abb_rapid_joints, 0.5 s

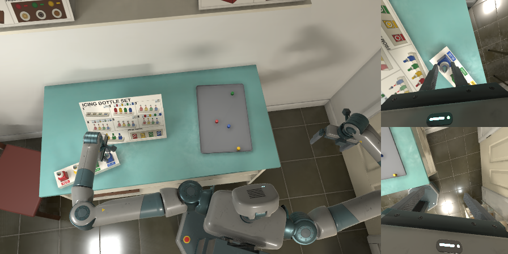R joints 115 58 -86 116 -66 107 -118, 480 -319 320, 0 0 -100, 0 -100 0, 128. L joints 79 122 -86 109 -86 83 85, 197 728 103, 0 0 -100, -99 -14 0, 41. Torso joints 647. Base. Camera -121 212 1659, 36 8 -93, 27 -96 2
T_ROB_R: MoveAbsJ [114.8,58.0,-85.7,115.5,-66.5,106.6,-118.5], vmax, fine, tool0;
T_ROB_R: g_MoveTo 128.0;
T_ROB_L: MoveAbsJ [78.9,121.8,-86.1,108.7,-86.1,82.8,84.8], vmax, fine, tool0;
T_ROB_L: g_MoveTo 41.3;
Set_torso [646.5];
Set_base [0.0,0.0,0.0];

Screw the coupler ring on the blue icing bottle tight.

T_ROB_L: MoveAbsJ [78.7,121.8,-86.0,108.7,-86.0,82.7,88.9], vmax, fine, tool0;
T_ROB_L: g_MoveTo 24.2;
Set_base [-0.2,0.1,0.0];
